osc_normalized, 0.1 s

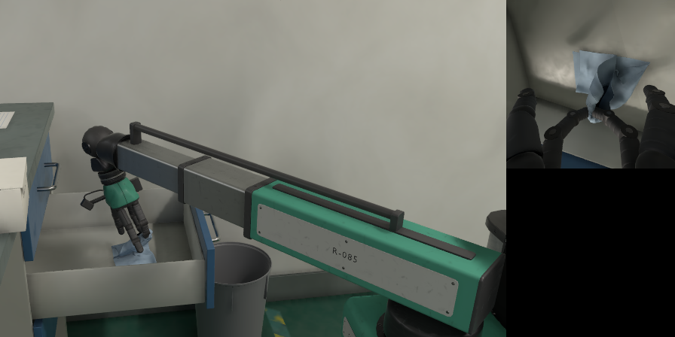R 504 -585 491, -31 12 -94, 29 -93 -21, 126, tips 19 -88 140, 18 84 142, -18 7 143, -18 -8 144. Camera 459 675 1180, -17 -91 -38, -99 16 4

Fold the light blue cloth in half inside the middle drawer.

[-0.014, 0.029, 0.007, 0.057, -0.032, -0.024, -0.99, 0.000, 0.000, 0.000, 0.000, 0.000, 0.000, 0.000, 0.000, 0.000, 0.000, 0.000, 0.000]
